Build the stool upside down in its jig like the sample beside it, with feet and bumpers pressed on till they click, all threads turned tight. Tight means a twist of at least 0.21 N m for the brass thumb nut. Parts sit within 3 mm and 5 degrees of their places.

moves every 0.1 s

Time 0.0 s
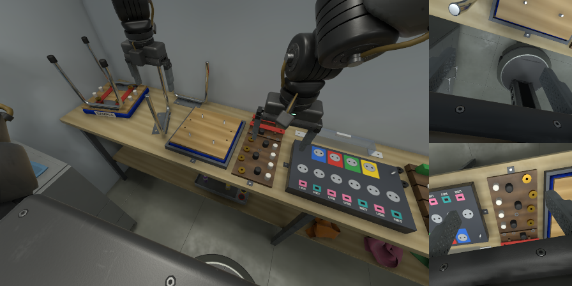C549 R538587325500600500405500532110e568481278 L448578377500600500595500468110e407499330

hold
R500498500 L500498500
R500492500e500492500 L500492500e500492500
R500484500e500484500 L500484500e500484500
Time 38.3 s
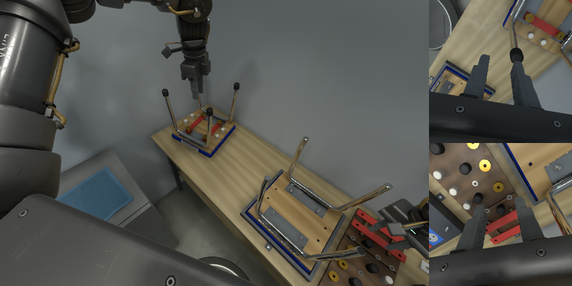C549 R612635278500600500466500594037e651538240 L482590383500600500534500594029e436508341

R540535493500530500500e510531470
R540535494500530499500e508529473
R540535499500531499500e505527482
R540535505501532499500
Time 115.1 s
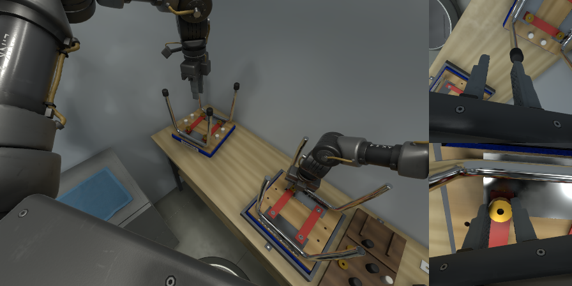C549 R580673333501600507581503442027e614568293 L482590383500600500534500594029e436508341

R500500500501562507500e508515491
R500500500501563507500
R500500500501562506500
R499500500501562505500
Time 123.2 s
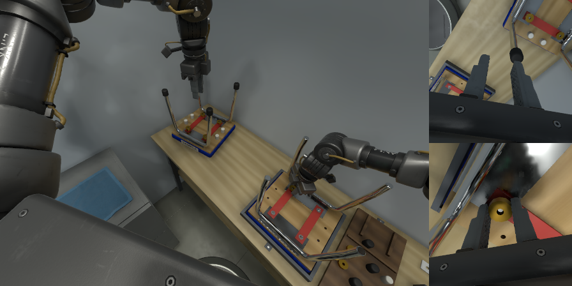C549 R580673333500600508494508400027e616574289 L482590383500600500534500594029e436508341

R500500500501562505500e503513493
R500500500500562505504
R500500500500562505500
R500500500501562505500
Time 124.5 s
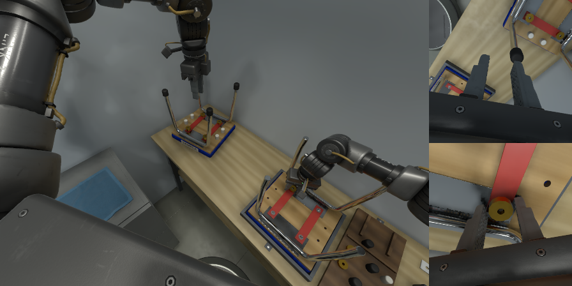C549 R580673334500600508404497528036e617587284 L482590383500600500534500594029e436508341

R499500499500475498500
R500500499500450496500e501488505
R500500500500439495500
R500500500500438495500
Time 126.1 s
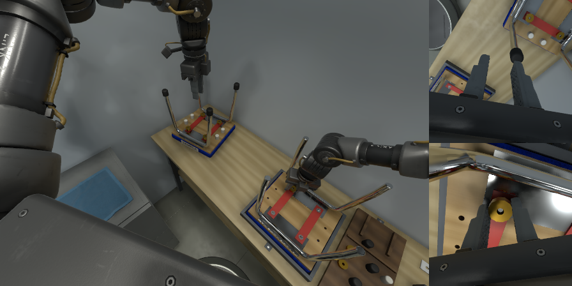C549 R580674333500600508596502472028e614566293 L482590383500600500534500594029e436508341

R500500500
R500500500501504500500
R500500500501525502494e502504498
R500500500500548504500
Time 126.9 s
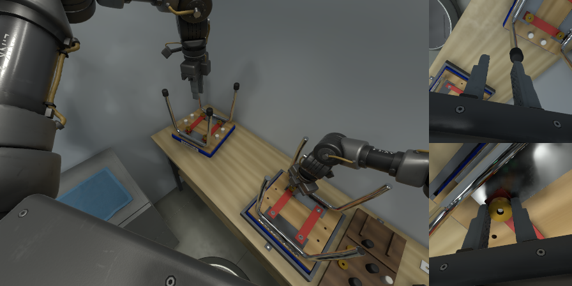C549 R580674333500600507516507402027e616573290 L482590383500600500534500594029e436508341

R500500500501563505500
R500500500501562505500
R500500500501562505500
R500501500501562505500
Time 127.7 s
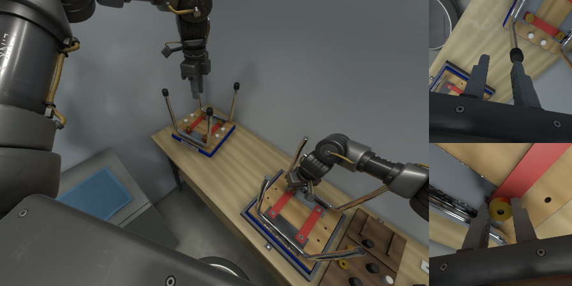C549 R580673333501600508400500505027e617585285 L482590383500600500534500594029e436508341

R500501500500538504509
hold
R500500500500502501500
R499500500500497501500
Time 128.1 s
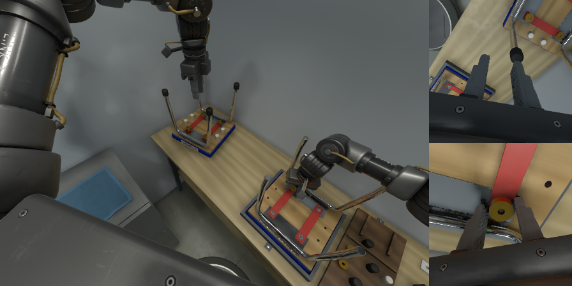C549 R580674334500600508404498528036e617587284 L482590383500600500534500594029e436508341

R499500500500478499500e502492502
R500500499500458497500
R500499500501448496500
R500500500500446496500
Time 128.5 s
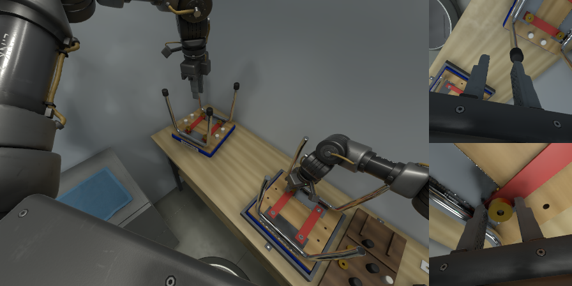C549 R580674333500600508405502470036e617584285 L482590383500600500534500594029e436508341

R500499500500445495500
R499499500500446496500e499486506
R500499500500446496500
R500500500500447496500
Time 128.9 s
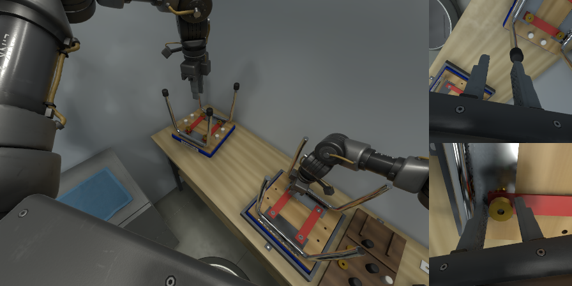C549 R580674334500600508455507411036e617579287 L482590383500600500534500594029e436508341

R500500500501447496500
R500500500501446496500e498485507
R500500500500446495500
R499499500500450496487
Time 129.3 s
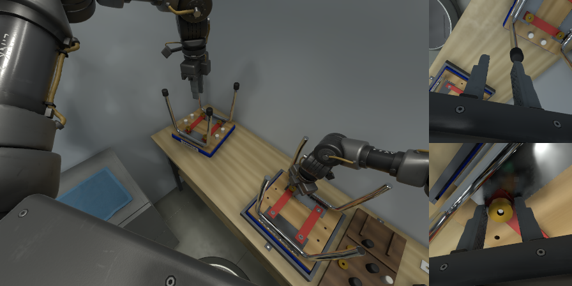C549 R580674334500600508530508405036e616573290 L482590383500600500534500594029e436508341

R500499500500468497500
R500500499500488499500
R500500499500498500500
hold
hold
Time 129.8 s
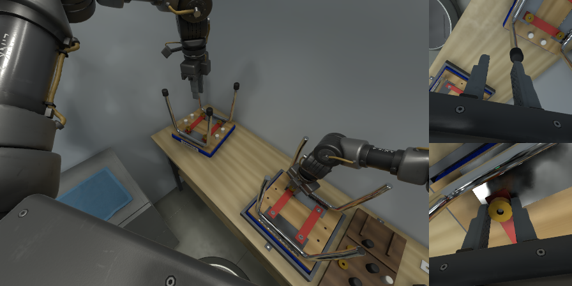C549 R580674333500600508548507413027e616571291 L482590383500600500534500594029e436508341

R500500500500504500494
R500500500500522502500
R500500500501541504500
R500500500501552505500
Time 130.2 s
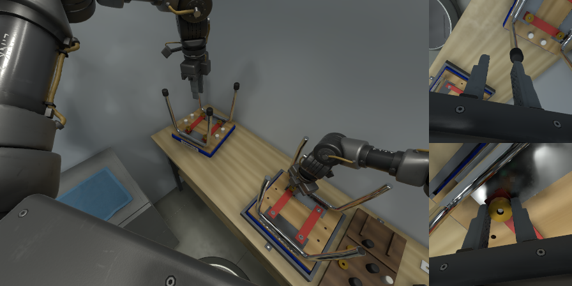C549 R580674333500600508521507402027e616574290 L482590383500600500534500594029e436508341

R500500500501554505500e503512494
R500500500501555504500
R500500500500554504500
R500500500500555505500
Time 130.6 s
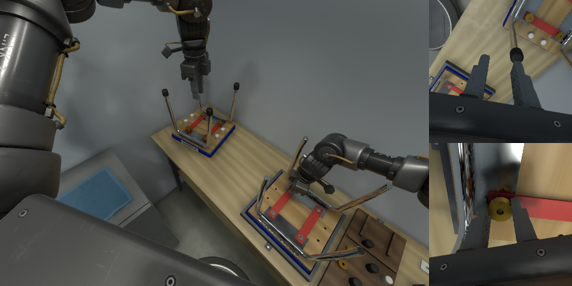C549 R580674333500600508445506417027e617579287 L482590383500600500534500594029e436508341

R500500500501554505500
R500500500501554504500e501510495
R500500500500554504500
R500500500500554505500
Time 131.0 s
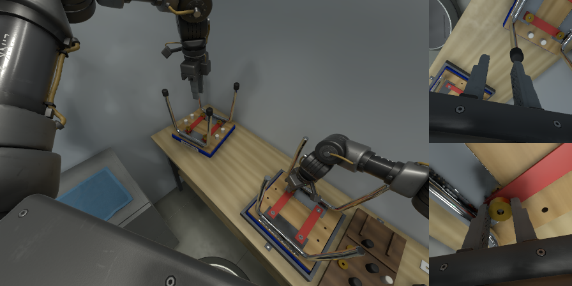C549 R580674334500600508402502480027e617584285 L482590383500600500534500594029e436508342

R500500500500550505510
R500501500500532504509
hold
R500500500500502501500
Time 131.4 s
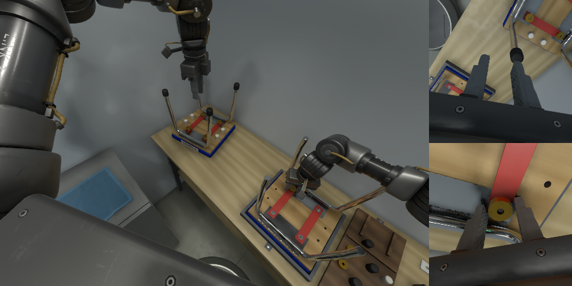C549 R580674334500600508404498528036e617587284 L482590383500600500534500594029e436508342

R499500499500497500500
R499500499500478499500
R500500500500458497500e502489504
R500499500500448496500
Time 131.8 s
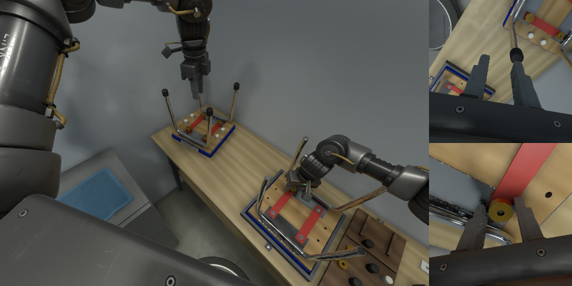C549 R580674333500600508400500498036e617585284 L482590383500600500534500594029e436508341

R500499500500446496500
R500500500500445496500
R500500500500445496500e500487505
R500499500501446495500
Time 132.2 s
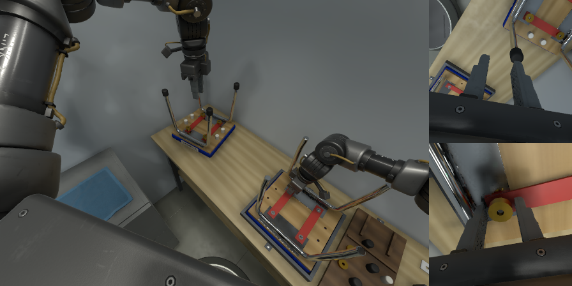C549 R580674333499600508431505428036e617580287 L482590383500600500534500594029e436508341

R500499500501450496484
R500500500500468497500
R500500500500488499500
R500500500500498500500
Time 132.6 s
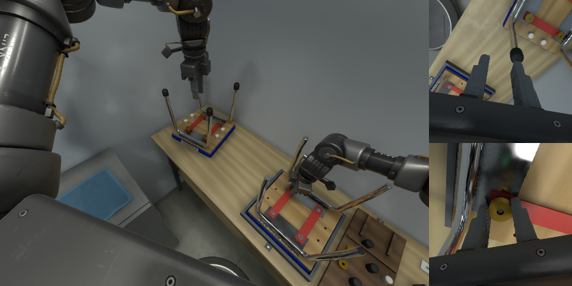C549 R580674333500600508472508404027e617578288 L482590383500600500534500594029e436508341

hold
hold
R500500500500522501490e500502499
R500500500500544503500
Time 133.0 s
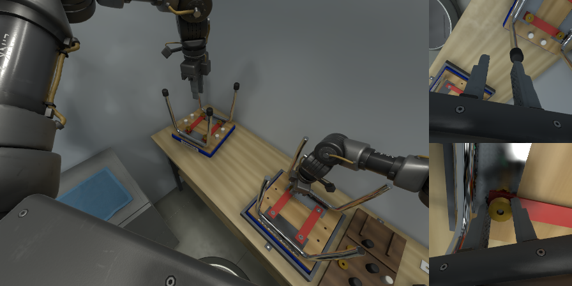C549 R580674333500600508462507408027e617578288 L482590383500600500534500594029e436508341

R500500500500553504500
R500500500501554505500
R500500500501555505500e502511494
R500500500501553504500
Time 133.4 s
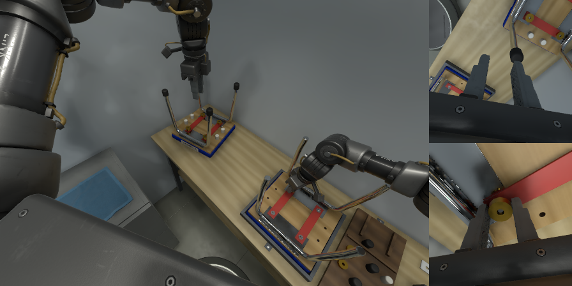C549 R580674333500600508405502468030e617583286 L482590383500600500534500594029e436508342

R500500500500535503490
hold
hold
hold
hold
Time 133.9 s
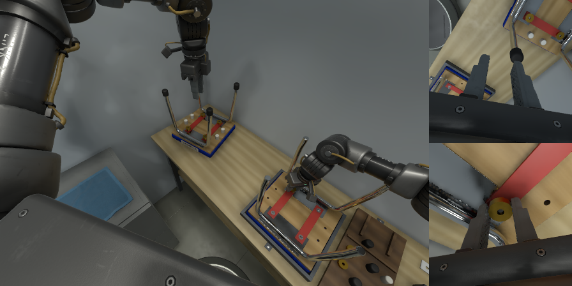C549 R580674333499600508401500488028e617584285 L482590383500600500534500594029e436508341

hold
R500500500500500500510
R500500500500500500508
hold
hold
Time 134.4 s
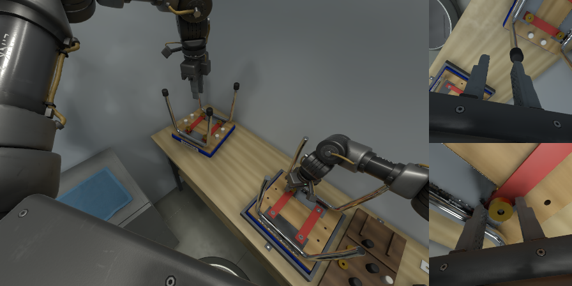C549 R580674333499600508401500488038e617584285 L482590383500600500534500594029e436508341

hold
hold
hold
hold
R500492499
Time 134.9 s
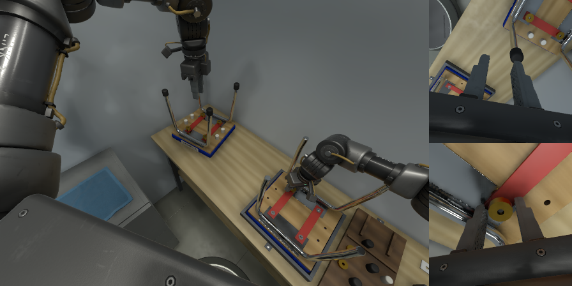C549 R580674333499600508401500488036e617584285 L482590383500600500534500594029e436508341

R501483496500499499500e506485501
R504479487500493499500e513474499
R508481475499486499504e519470494
R514488461498477499500e527476483
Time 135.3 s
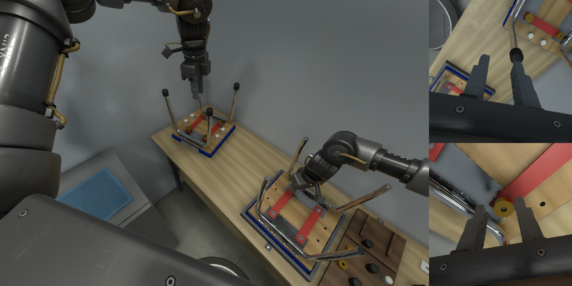C549 R582667328500600508402502478037e623576284 L482590383500600500534500594029e436508341

R520496452498470498500
R525504447498466498500
R529508448497466498500
R531511449497466498500
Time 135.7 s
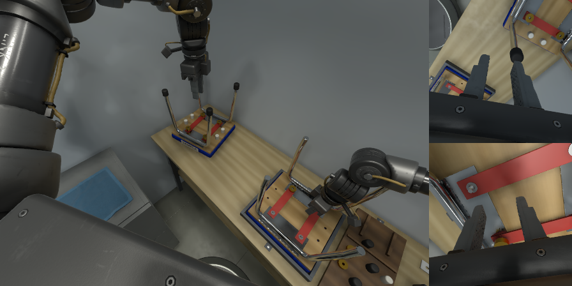C549 R591667308500600505422503437040e635572271 L482590383500600500534500594029e436508342

R533512452497466499500
R537509456498465499500
R541506460498465499500e523492455
R543504465498466499500e519488459
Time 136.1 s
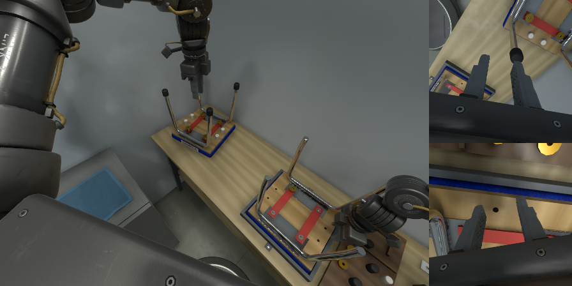C549 R607671289500600502462502408040e646571252 L482590383500600500534500594029e436508341

R542504470498469500500
R532506479498477500500
R520508488499485499500
R510506495
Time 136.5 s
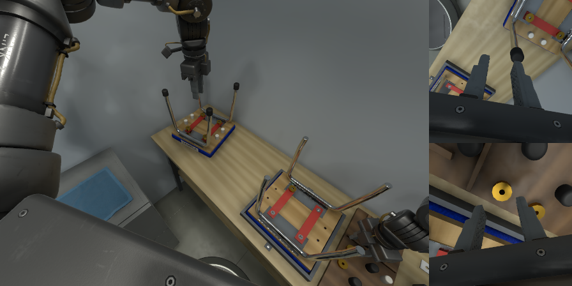C549 R620673280500600500495500400040e650569240 L482590383500600500534500594029e435508342

R503502498500497500500
hold
hold
hold
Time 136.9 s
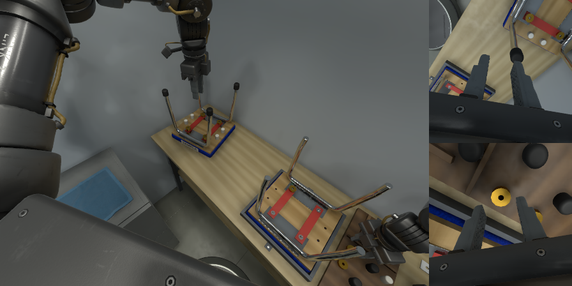C549 R621674279500600500498500400040e651569239 L482590383500600500534500594029e436508342

R500506500
R500512499500501500500
R500518499
R499519500
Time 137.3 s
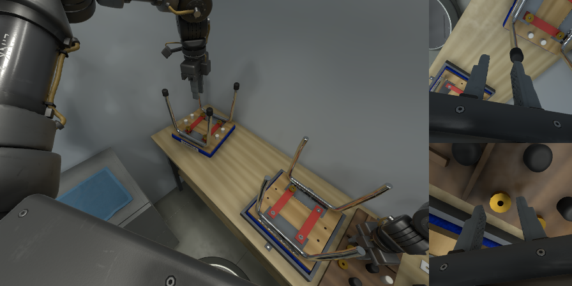C549 R621679279500600500497500400040e650571240 L482590383500600500534500594029e436508341

R499518500
R500513499
R500507500
R500502500
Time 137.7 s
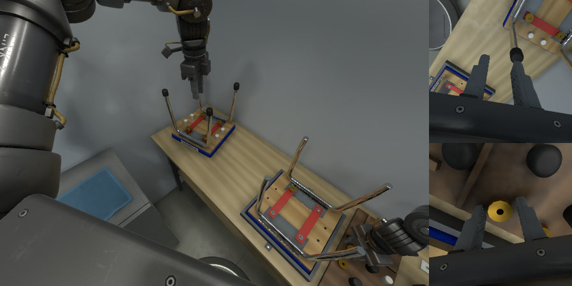C549 R621684279500600500497500400040e649575241 L482590383500600500534500594029e436508341

hold
R500499500500500500484
R500500500
hold
hold
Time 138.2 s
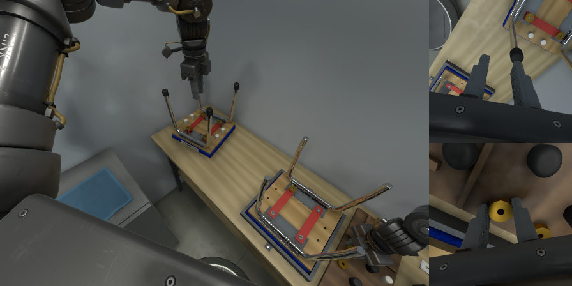C549 R621684279500600500497500400029e649575241 L482590383500600500534500594029e436508342

hold
R500500500500500500493
R500500500500500500504
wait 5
R500492500
R498484501
R492477504500499500500
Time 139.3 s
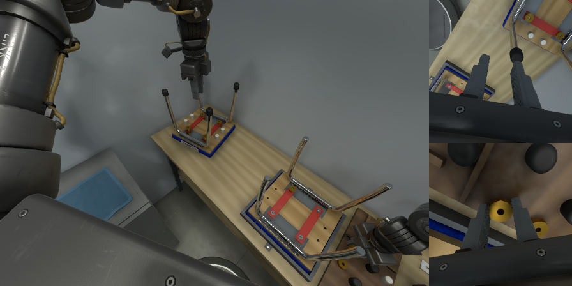C549 R621680279500600500497500400029e649573240 L482590383500600500534500594029e436508341

R483475507500498500500
R471478513500496500500e495491523
R461483519500494500500
R454485523499493500500
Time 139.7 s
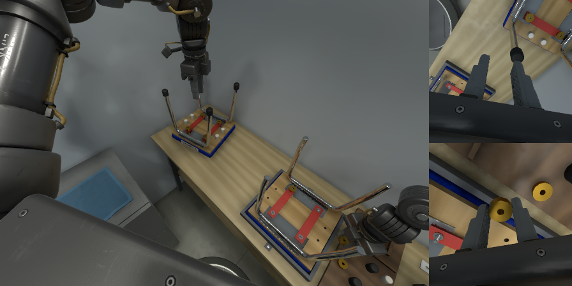C549 R608671285500600500504500400029e647570249 L482590383500600500534500594029e436508342

R451486523499493500500
R450486523500493500500
R450487522500493500500e472498548
R451487522500493500500e468496548
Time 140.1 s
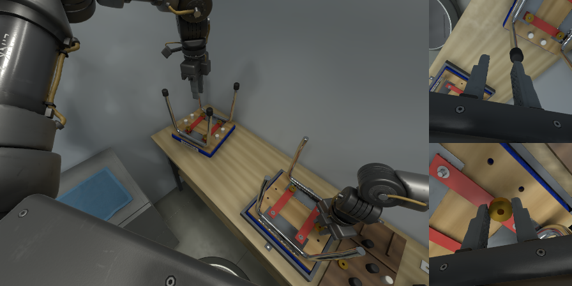C549 R587666295500600500514500401029e637570268 L482590383500600500534500594029e436508342

R451487523500493500500e465496546
R451487523500493500500e462490545
R451487523500493501500e458483544
R453488521500494500500
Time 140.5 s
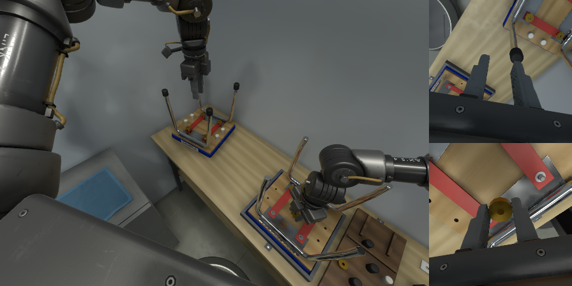C549 R567661304500600500524500403029e621566287 L482590383500600500534500594029e436508341

R458491519500494500500
R469497514500495500500
R480501509
R491502504
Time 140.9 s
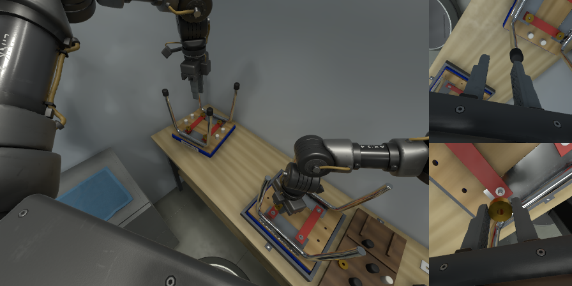C549 R555659309501600499529499404029e609565297 L482590383500600500534500594029e436508341

hold
R500500500
hold
hold
R500506500
